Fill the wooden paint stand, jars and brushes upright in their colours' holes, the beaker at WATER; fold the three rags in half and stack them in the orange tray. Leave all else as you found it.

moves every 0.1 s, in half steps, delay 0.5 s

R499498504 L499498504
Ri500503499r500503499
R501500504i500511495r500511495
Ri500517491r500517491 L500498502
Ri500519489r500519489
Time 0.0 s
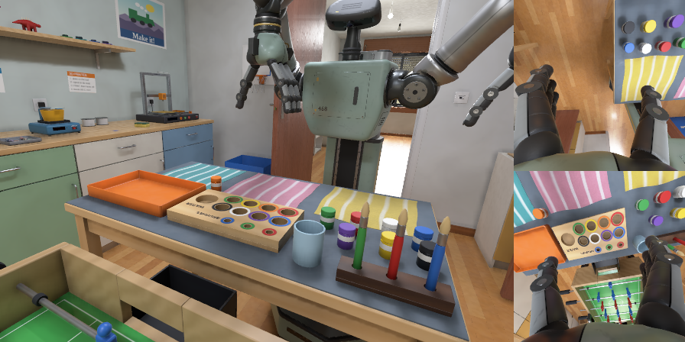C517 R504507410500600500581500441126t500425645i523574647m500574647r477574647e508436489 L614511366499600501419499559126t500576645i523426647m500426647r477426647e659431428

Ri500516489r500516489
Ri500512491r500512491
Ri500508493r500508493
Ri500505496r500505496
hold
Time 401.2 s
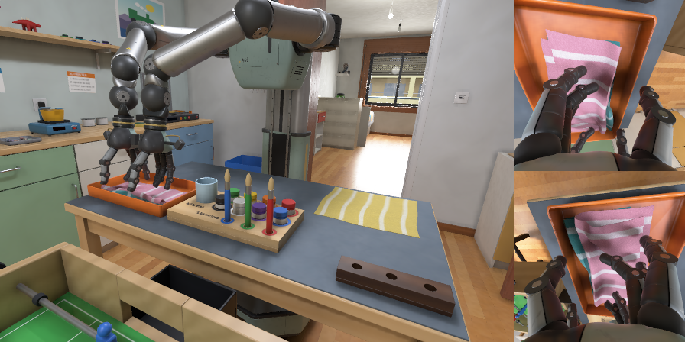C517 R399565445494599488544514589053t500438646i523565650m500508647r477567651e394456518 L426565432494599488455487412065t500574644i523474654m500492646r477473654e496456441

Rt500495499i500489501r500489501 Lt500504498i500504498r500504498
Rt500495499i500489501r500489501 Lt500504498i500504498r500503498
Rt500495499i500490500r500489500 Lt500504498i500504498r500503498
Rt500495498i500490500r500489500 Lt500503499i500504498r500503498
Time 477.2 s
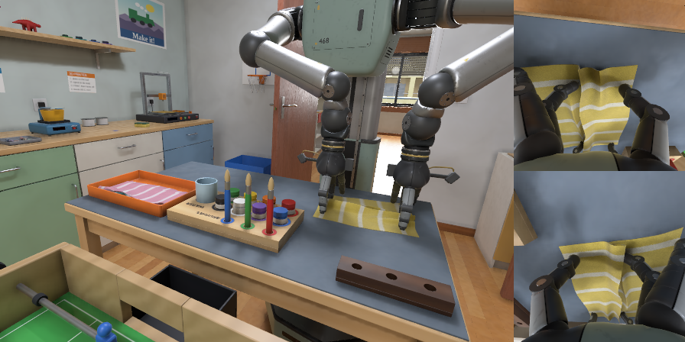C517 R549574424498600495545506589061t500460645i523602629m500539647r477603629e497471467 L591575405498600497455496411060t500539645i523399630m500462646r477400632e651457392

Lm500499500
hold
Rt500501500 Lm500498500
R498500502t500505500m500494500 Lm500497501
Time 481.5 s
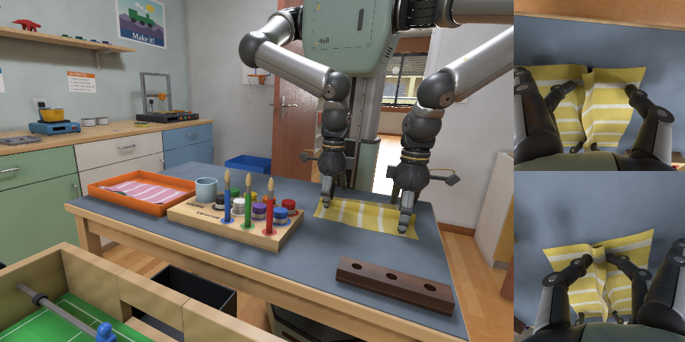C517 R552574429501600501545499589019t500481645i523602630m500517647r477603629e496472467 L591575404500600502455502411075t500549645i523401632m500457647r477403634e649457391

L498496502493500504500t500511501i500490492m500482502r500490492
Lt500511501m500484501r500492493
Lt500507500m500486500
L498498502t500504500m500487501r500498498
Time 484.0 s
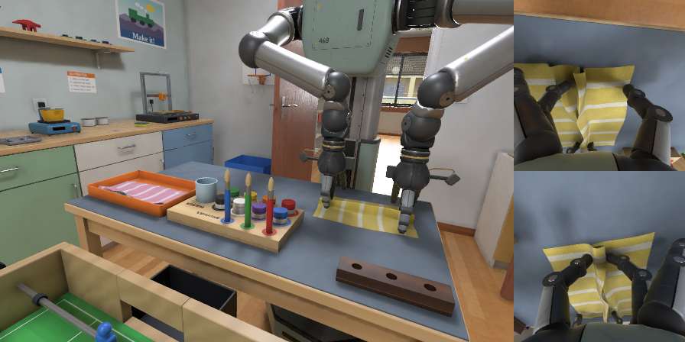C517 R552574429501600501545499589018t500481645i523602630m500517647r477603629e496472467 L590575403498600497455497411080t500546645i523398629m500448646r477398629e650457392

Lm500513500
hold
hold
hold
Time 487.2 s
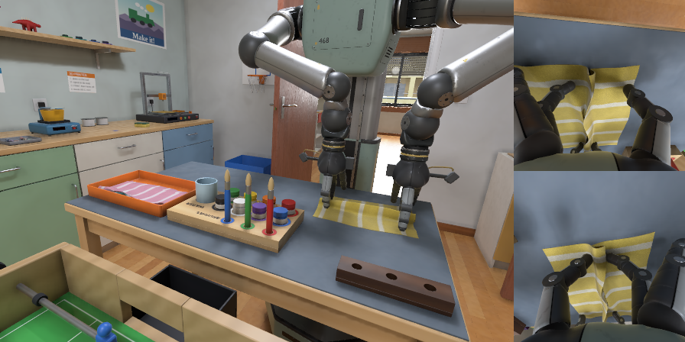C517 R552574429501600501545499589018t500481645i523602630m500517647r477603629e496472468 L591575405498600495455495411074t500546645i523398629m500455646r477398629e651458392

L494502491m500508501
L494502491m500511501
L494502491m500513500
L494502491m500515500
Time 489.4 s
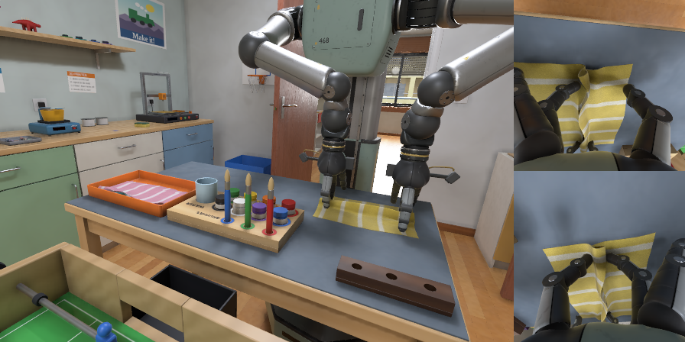C517 R552574429501600501545498589018t500481645i523602630m500517647r477603629e496472467 L590574403497600495455494411066t500546645i523398629m500463647r477398629e651458392

L500504502m500496501
Lm500495501
Lm500495501
Lm500494501
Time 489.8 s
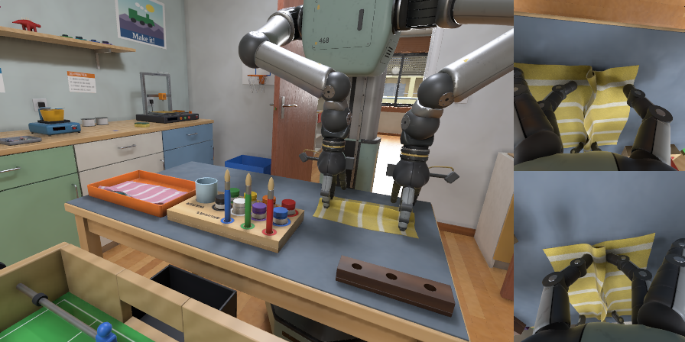C517 R552574429501600501545499589018t500481645i523602630m500517647r477603629e496472467 L591575405497600495455494411071t500546645i523398629m500458646r477398629e652458393

hold
Lm500493501
L498504502
L498504500m500493501
L498504498m500493501
L497504496m500493501
L497504495
L496506493
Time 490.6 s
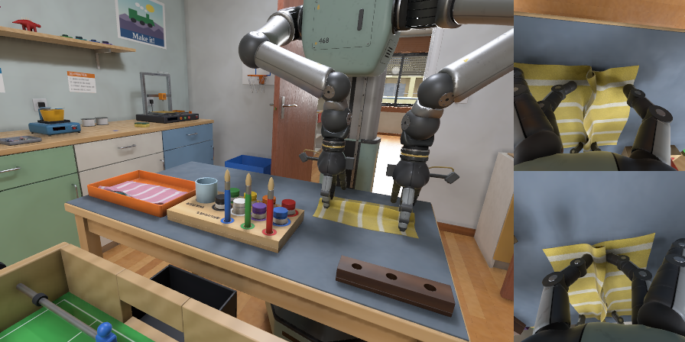C517 R552574429501600501545499589018t500481645i523602630m500517647r477603629e496472467 L591575405498600495455495411071t500546645i523398629m500458646r477398629e652458392

L494506493
L495504495m500499501
L497504495m500502501
L494504493m500504501
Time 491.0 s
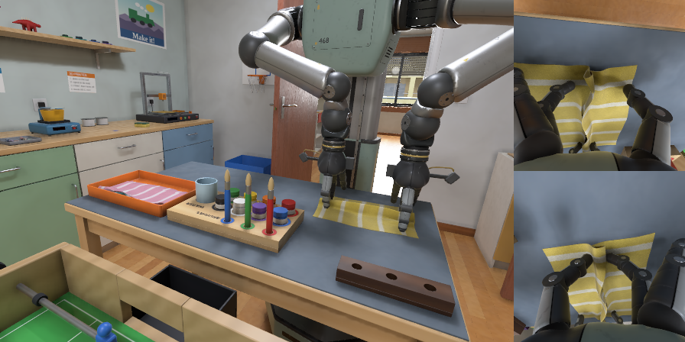C517 R552574429501600501545499589018t500481645i523602630m500517647r477603629e496472467 L591575404498600495455495411074t500546645i523398629m500455646r477398629e651458392

L494504491m500506501
L494504491m500509501
L494504493m500512501
Lm500515501
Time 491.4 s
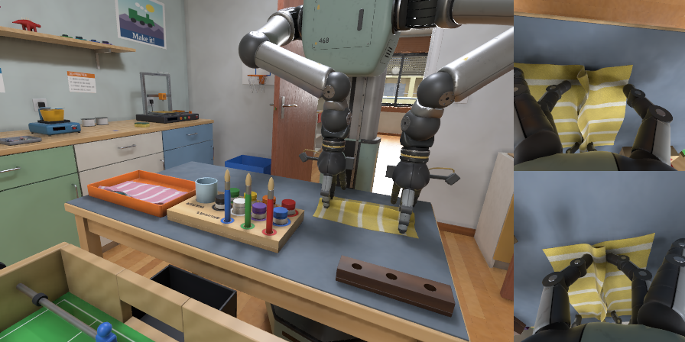C517 R552574429501600501545499589018t500481645i523602630m500517647r477603629e496472467 L590575402498600496455495411080t500546645i523398629m500449646r477398629e650458392

L497504495m500518501
Lm500520501
Lm500522501
Lm500524501
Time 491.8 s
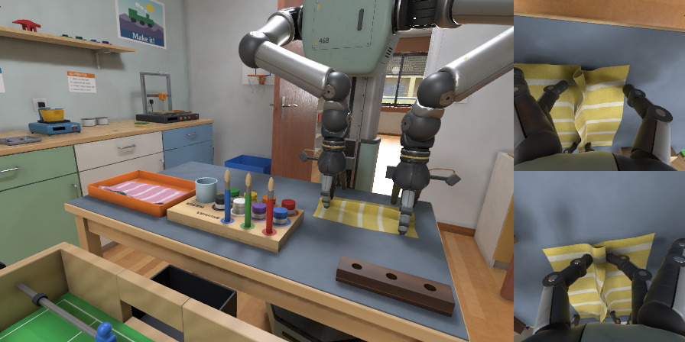C517 R552574429501600501545499589018t500481645i523602630m500517647r477603629e496472467 L589575401498600496455496411084t500546645i523398629m500445646r477398629e650458392

Lm500525500
Lm500526500
Lm500526499
Lm500525499
Lm500524498
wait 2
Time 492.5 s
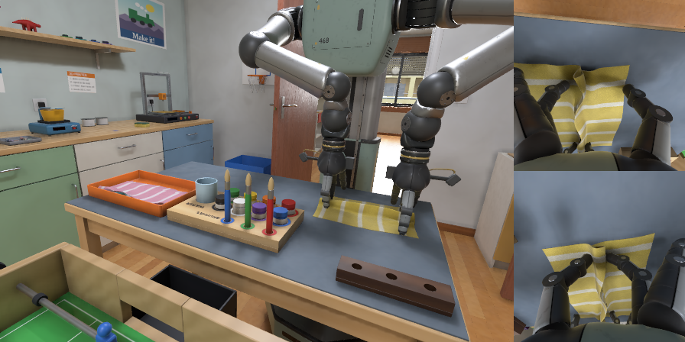C517 R552574429501600501545499589018t500481645i523602630m500517647r477603629e496472467 L589575401498600497455496411081t500546645i523398629m500448646r477398629e650458392

Lm500512499
Lm500506500
Lm500502501
Lm500500501
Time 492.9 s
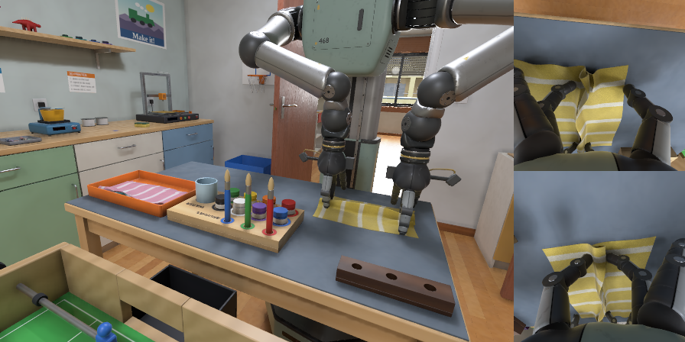C517 R552574429501600501545499589018t500481645i523602630m500517647r477603629e496472467 L589575401498600496455496411069t500546645i523398629m500460646r477398629e650458392

Lm500497502
Lm500495502
Lm500493502
Lm500492502
Lm500490501
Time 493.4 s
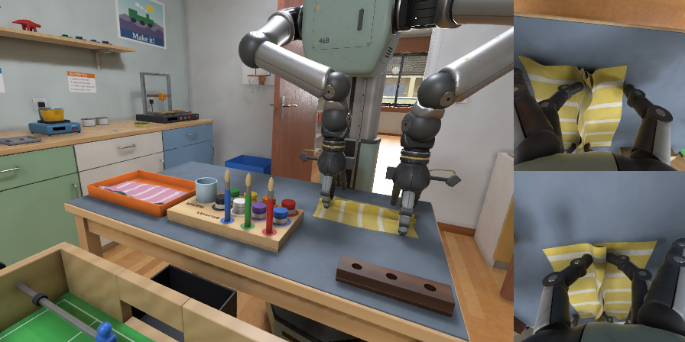C517 R552574429501600501545499589018t500481645i523602630m500517647r477603629e496472467 L589575400498600496455495411061t500546645i523398629m500468646r477398629e650458392

L498504502m500489501
Lm500487501
Lm500486501
Lm500485501
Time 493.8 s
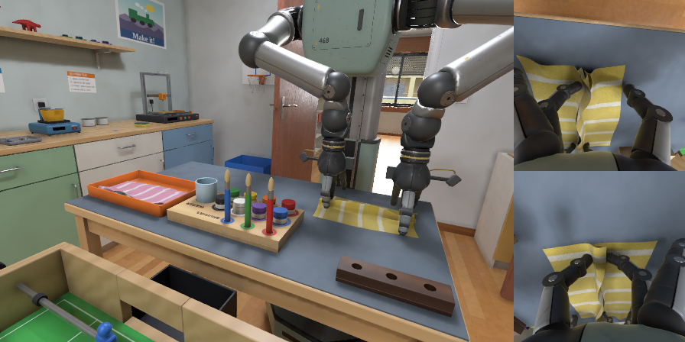C517 R552574429501600501545499589018t500481645i523602630m500517647r477603629e496472467 L589575400498600495455495411064t500546645i523398629m500465646r477398629e650458392

Lm500484501
Lm500483501
L502504508t500498500m500498501
R501498504496500501500 L502502510t500494500m500505501
R501498506495500503500 L504498511t500491500m500509500
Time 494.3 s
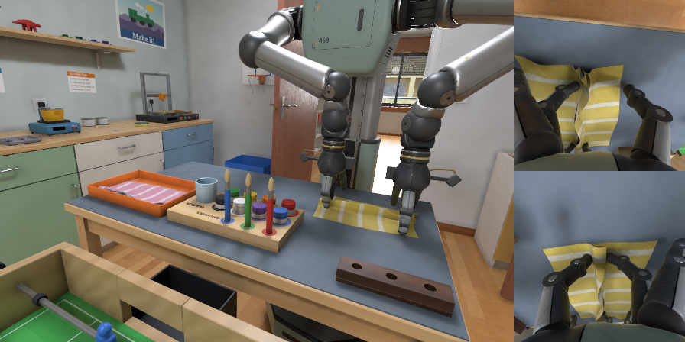C517 R552574429501600501545499589018t500481645i523602630m500517647r477603629e496472467 L588575399498600495455494411067t500546645i523398629m500462646r477398629e650458392

R501500506493500504500 L502498512t500489500m500510500e502498500
R501500506493500504500 L502498510t500488500m500505500e498496498
L502498508t500488500m500505500
R500500502496500501500 L502498508t500498500m500502500
L504498507502500500500t500495499i500502502m500511498r500502502
R498500500 L504498507t500497500i500499500m500502500r500499500
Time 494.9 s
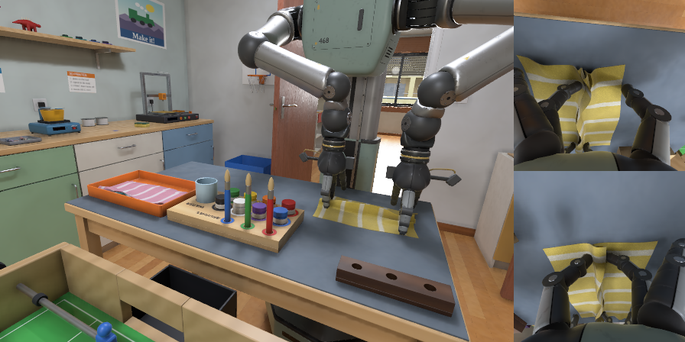C517 R552574429500600499545501589018t500481645i523602630m500517647r477603629e496472468 L589575400498600495455494411058t500542645i523398629m500467647r477398629e650458392

L504498507502500500500t500494500m500501500
R498500498 L502498510504500497500t500497499i500500499m500503499
R497500496 L502498508t500492498i500503502m500514496r500502502
R497502496 L501498506504500497500t500498500i500498498m500499501r500499499
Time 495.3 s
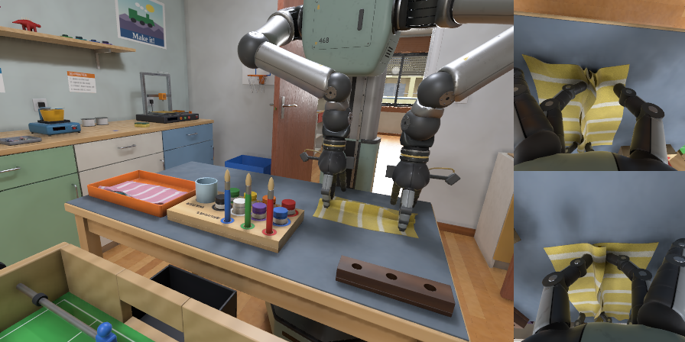C517 R552575429499600495545505589019t500481645i523602630m500517647r477603629e496472468 L589575402497600495455494411040t500531645i523398629m500473647r477398629e650457392

R497502496 L501500506505500497500i500498498r500499499
R497502495 L499498504507498496500i500498498m500492502
R495502495m500497499 L500498502509498496500i500497498
R495502495m500495499 L500498500509500496500i500497498
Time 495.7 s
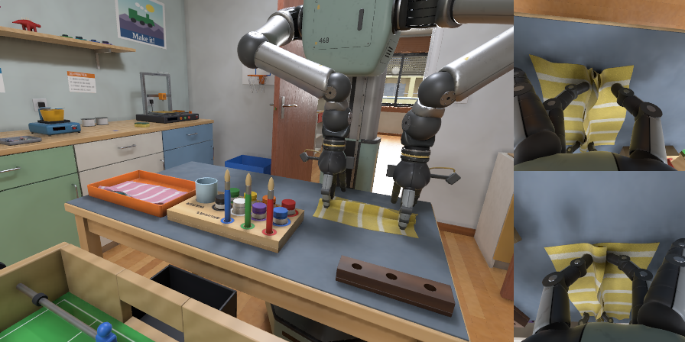C517 R552575429499600495545505589020t500481645i523602630m500518647r477603629e495472468 L590574403498600497455496411032t500527645i523398630m500478646r477398630e650457392

R495502495 L498500500507502496500i500496496r500498498
Rm500494499 L498500500507500496500i500497497
R495502497 L498500502505500497500
R495502495 L500500502504500497500i500497498
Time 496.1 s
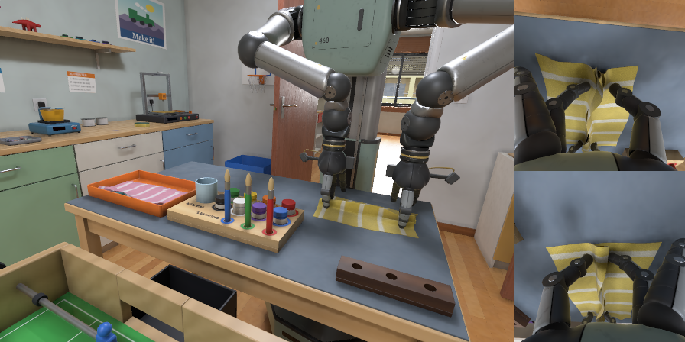C517 R552574428499600495545505589022t500481645i523602630m500521647r477603629e496472468 L591574404501600501455501411029t500525645i523402633m500478647r477399630e649457391

R495500495m500495500 L500502502
Li500497497
Li500498498
Rm500496499
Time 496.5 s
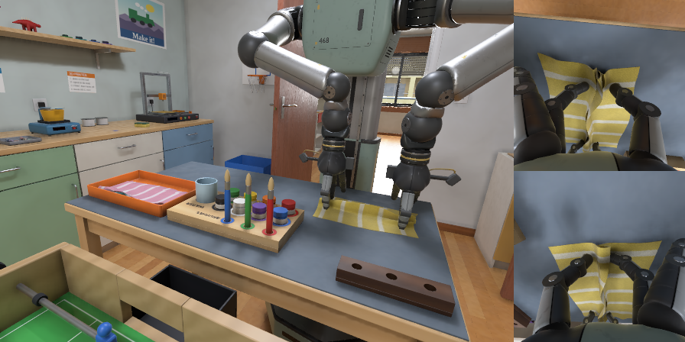C517 R551575427499600495545505589021t500481645i523602630m500519647r477603629e496472468 L591575404503600507455508411031t500525645i523401632m500477647r477399631e647457391

Lt500501500
hold
R498500500m500498500
L500502502t500506501m500496500
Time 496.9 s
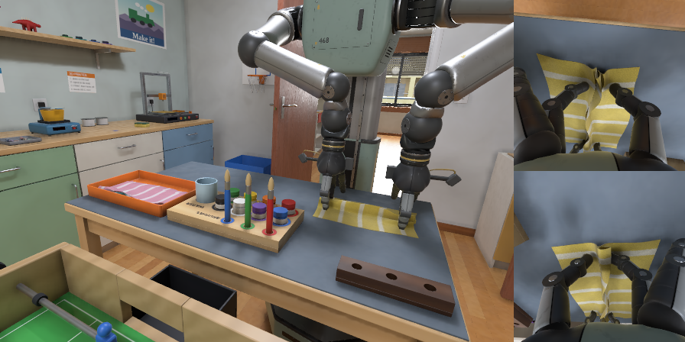C517 R551575426499600495545505589018t500481645i523602630m500517647r477603629e496471468 L591575404504600508455509411031t500525645i523399630m500477647r477399631e646458391

Rm500499500 L498502500t500510501m500493500
L497500496t500516501m500490500
L497500495t500518501m500492500
Rm500500499 L496500493t500517501
L494502493t500515500
L494502493t500513500
